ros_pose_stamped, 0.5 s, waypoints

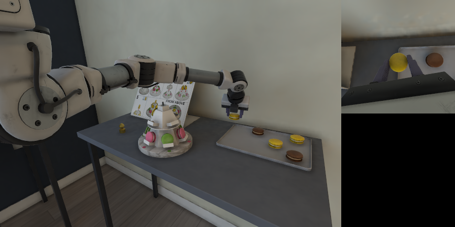R 942 -280 937, 60 2 -80, -4 -100 -5, 47. Base. Camera 104 -311 1225, 87 38 -32, 39 -92 -5
pose: {position: {x: 0.9420, y: -0.2797, z: 0.9373}, orientation: {x: -0.949, y: 0.026, z: -0.314, w: 0.017}}
gripper: {position: 0.0468}
base: {forward: 0.0000, left: 0.0000, turn_left: 0.000}

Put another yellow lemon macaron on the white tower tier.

pose: {position: {x: 0.8719, y: -0.1538, z: 0.9991}, orientation: {x: -0.988, y: 0.133, z: -0.027, w: 0.073}}
gripper: {position: 0.0421}
base: {forward: -0.0003, left: -0.0001, turn_left: 0.000}
